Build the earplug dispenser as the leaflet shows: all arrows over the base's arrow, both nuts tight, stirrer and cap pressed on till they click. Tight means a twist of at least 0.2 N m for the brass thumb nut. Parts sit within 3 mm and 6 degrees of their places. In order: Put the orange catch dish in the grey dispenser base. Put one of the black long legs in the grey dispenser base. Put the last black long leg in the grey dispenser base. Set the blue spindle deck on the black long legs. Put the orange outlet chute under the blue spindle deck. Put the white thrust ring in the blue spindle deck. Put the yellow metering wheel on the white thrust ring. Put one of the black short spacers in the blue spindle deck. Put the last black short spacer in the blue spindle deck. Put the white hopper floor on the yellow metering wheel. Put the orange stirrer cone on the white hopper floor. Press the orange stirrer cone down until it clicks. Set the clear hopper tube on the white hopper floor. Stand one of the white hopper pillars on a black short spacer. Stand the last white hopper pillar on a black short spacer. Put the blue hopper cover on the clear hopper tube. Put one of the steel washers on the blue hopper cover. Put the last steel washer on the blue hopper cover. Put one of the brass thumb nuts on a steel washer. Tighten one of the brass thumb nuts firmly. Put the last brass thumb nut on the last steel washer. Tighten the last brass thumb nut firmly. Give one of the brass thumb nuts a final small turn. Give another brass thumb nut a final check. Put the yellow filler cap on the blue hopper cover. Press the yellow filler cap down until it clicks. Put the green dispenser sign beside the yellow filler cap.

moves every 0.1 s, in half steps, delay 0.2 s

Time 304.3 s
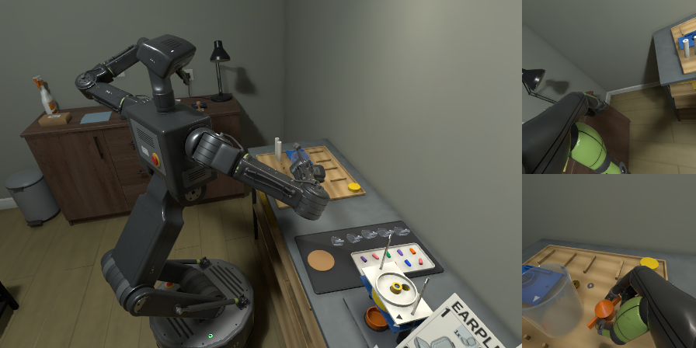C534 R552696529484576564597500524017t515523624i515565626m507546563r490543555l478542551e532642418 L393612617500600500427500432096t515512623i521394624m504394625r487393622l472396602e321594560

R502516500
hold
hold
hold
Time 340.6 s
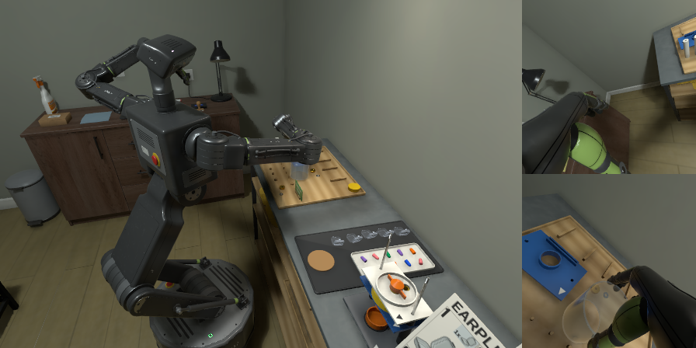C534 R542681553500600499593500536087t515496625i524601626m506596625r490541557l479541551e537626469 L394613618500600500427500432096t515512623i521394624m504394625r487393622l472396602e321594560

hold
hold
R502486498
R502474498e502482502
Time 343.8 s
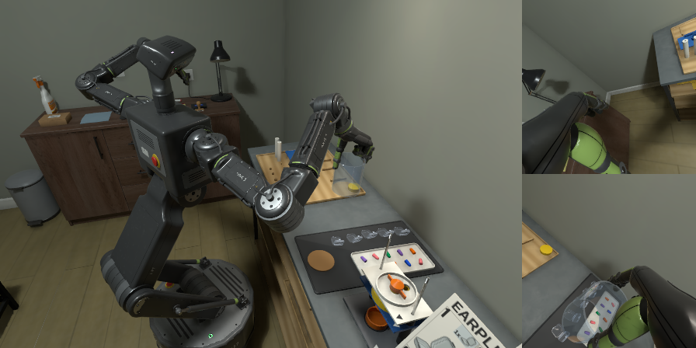C534 R567623439500600501593500536087t515496625i524601626m506596625r490542556l478542551e505613375 L393612617500600500427500432096t515512623i521394624m504394625r487393622l472396602e321595560

R524472400e480510490
R524472400500500500500e489510494
R524472400e493508497
R522472400500500500500
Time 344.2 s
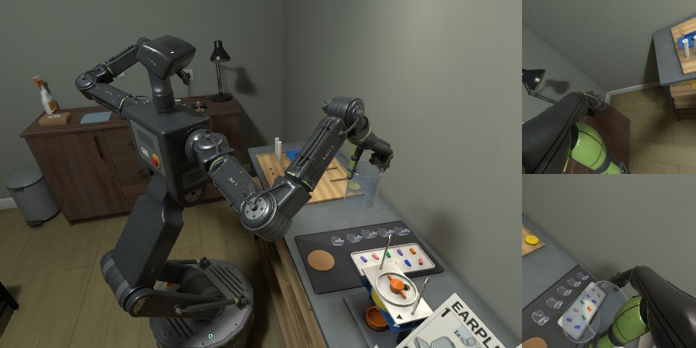C534 R571617417500600501593499536087t515496625i524601626m506596625r490542556l478542551e500615372 L393612617500600500427500432096t515512623i521394624m504394625r487393622l472396602e321594560

R523470402
R523472402
R524476400
R524484402
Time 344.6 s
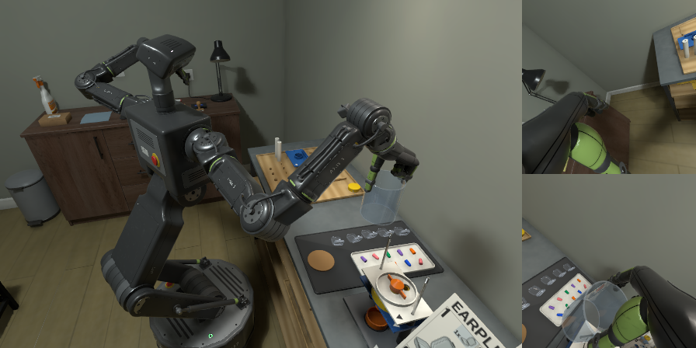C534 R577610392500600502593499536087t515496625i524601626m506596625r490542556l478542551e502614373 L393612617500600500427500432096t515512623i521394624m504394625r487393622l472396602e321594560

R522512409
R520544421
R514572446498502498500
R507590474e459532477
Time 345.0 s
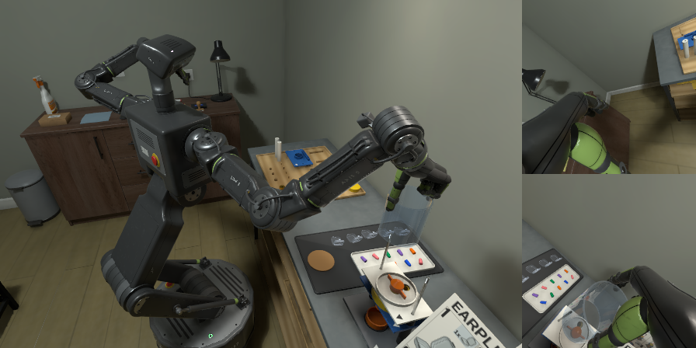C534 R581611373500600502593499536087t515496625i524601626m506596625r490542556l478542551e505612375 L393612617500600500427500432096t515512623i521394624m504394625r487393622l472396602e321594560

R503594493
R503588504
R501572506500500500500
R501558506
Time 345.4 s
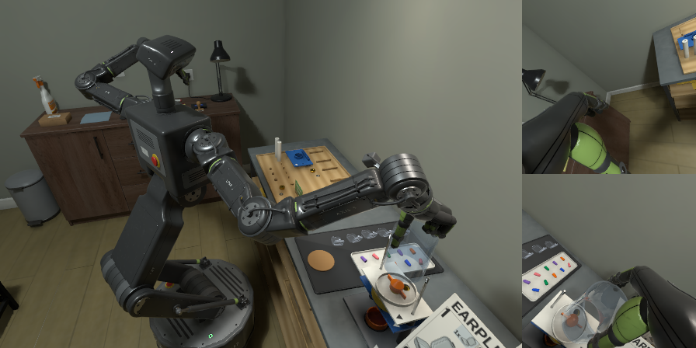C534 R582631367500600502593499536087t515496625i524601626m506596625r490542556l478542551e496618370 L393612617500600500427500432096t515512623i521394624m504394625r487393622l472396602e321594560

R503540506
R503526504
R501512504
hold
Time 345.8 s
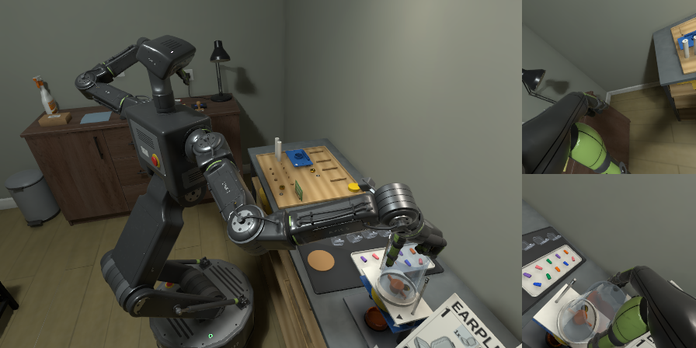C534 R583643368500600502593499536087t515496625i524601626m506596625r490542556l478542551e493621369 L393612617500600500427500432096t515512623i521394624m504394625r487393622l472396602e321594560

hold
hold
R500498502
hold
R501498506t501511501r500501500
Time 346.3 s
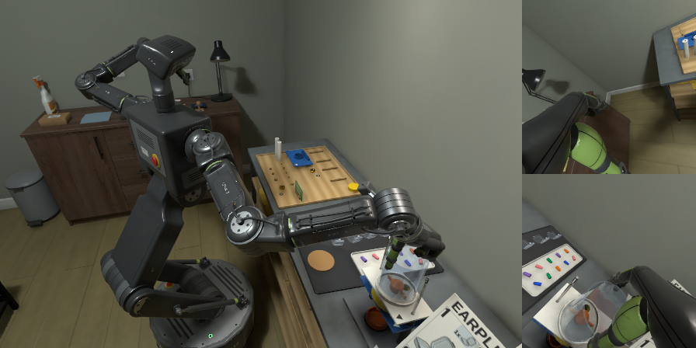C534 R583644368500600502593499536087t515496625i524601626m506596625r490542556l478542551e492622369 L393612617500600500427500432096t515512623i521394624m504394625r487393622l472396602e321594560

hold
hold
hold
hold
R500500502
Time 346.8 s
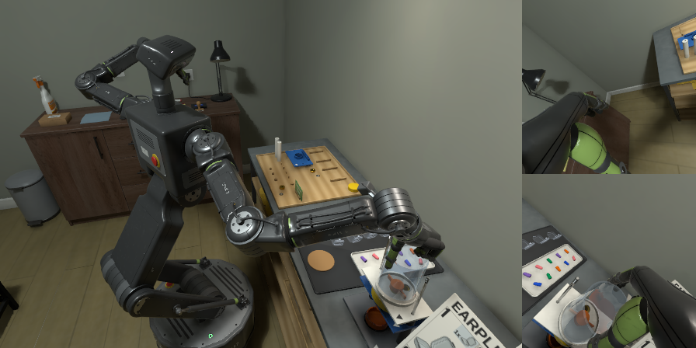C534 R583644368500600502593499536087t515496625i524600626m506595626r490543556l478542551e492622369 L393612617500600500427500432096t515512623i521394624m504394625r487393622l472396602e321594560

R500502502500500498500
R500504502
R501504504
R500506502
R500506502
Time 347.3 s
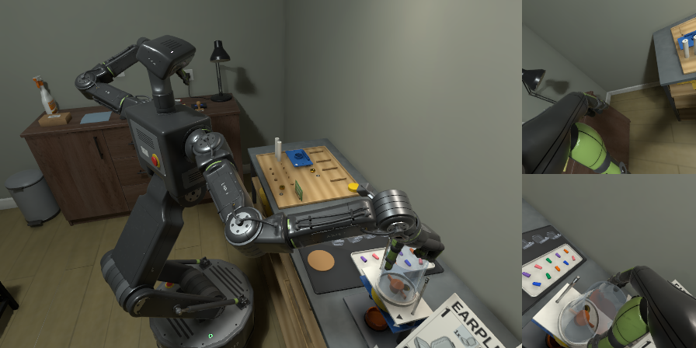C534 R583645368501600502593498536087t515496625i524600626m506595626r490543556l478542551e492622369 L393612617500600500427500432096t515512623i521394624m504394625r487393622l472396602e321594560

R500506502
R501506504
R500506502
R500506502
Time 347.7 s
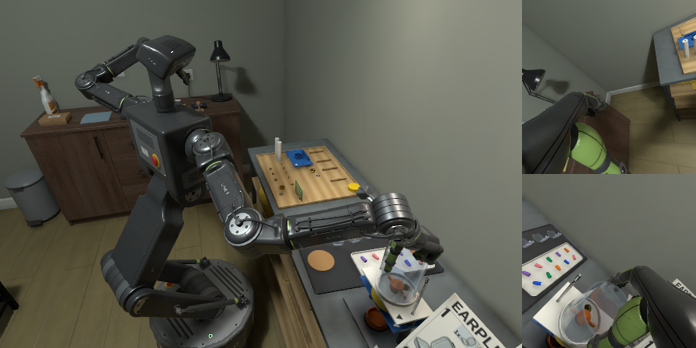C534 R583647368501600502593498536087t515496625i524600626m506595626r490543556l478542551e491623369 L393612617500600500427500432096t515512623i521394624m504394625r487393622l472396602e321594560

hold
R499500504
hold
hold
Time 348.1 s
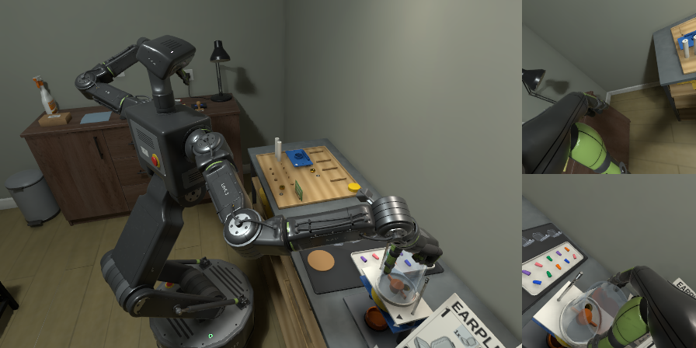C534 R583649368501600502593498536087t515496625i524600626m506595626r490543556l478542551e491623369 L393612617500600500427500432096t515512623i521394624m504394625r487393622l472396602e321594560

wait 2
R500500502
hold
R500500502
hold
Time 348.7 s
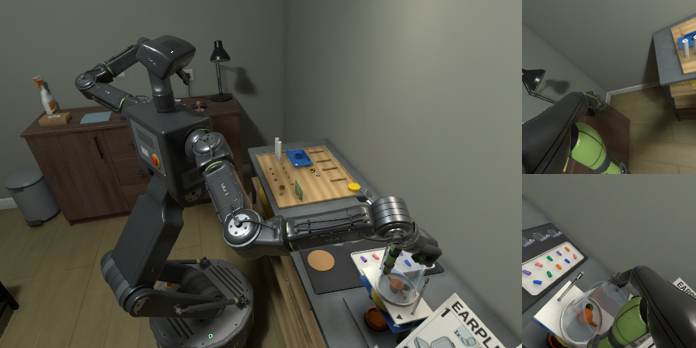C534 R583649368501600502593498536087t515496625i524600626m506595626r490543556l478542551e490623369 L393612617500600500427500432096t515512623i521394624m504394625r487393622l472396602e321594560

Rt499511502i500495501
hold
Rt500509502i500497501m500495501
R501498504500500498500t500503500i499500500m500498500
Rt501499500i500502500m500501500
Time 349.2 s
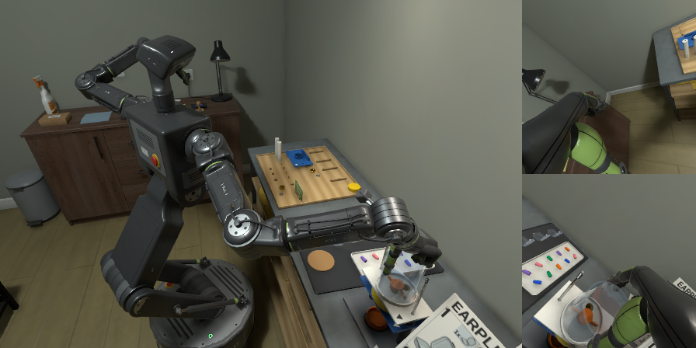C534 R583649368501600502593498536087t515496625i524600626m506596626r490543556l478542551e490623369 L393612617500600500427500432096t515512623i521394624m504394625r487393622l472396602e321594560

R500500502500500500500t501497500i500501500m500503500
Rt501496500m500505500
Rt500495499i500502499m500509500r500498503l500499503
Rt500496499i499503499r500497504
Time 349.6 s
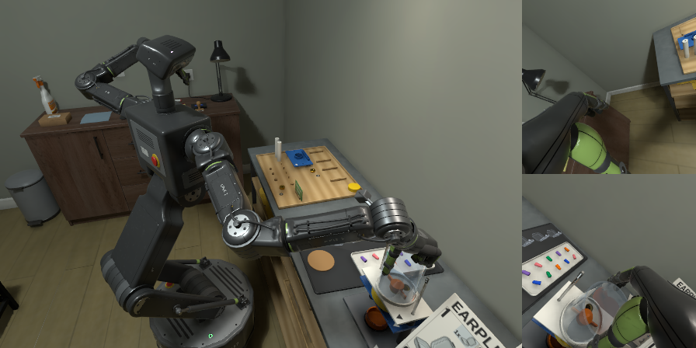C534 R583649368502600502593498536095t515490624i524602626m506600626r490543556l478542551e490624369 L393612617500600500427500432096t515512623i521394624m504394625r487393622l472396602e321594560

Ri499505498m500504499r500498507l501498506
Ri499506498l500499503
Rt500501500i500503499r500500504
R500496502i501501499l500500502
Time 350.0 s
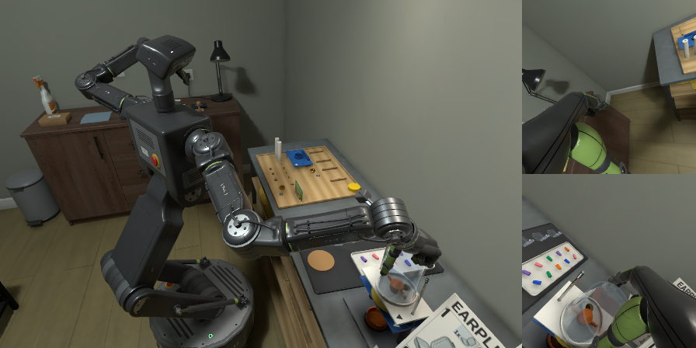C534 R583649368502600502593498536096t515488623i523604625m506605625r490540563l479540556e490624369 L393612617500600500427500432096t515512623i521394624m504394625r487393622l472396602e321594560

R500490502i501499500r500500502
R501484504r500500502
R501476504l500500502
R501470504
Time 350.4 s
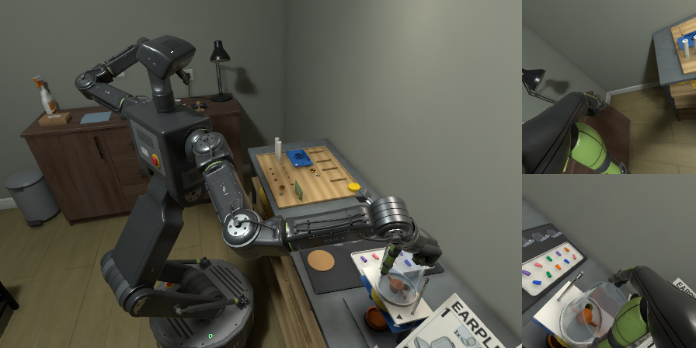C534 R583648368502600502593498536096t515489623i524605624m506605625r490540565l478539558e490623369 L393612617500600500427500432096t515512623i521394624m504394625r487393622l472396602e321594560

R500468502
R500472502l501500501
R500484502
hold
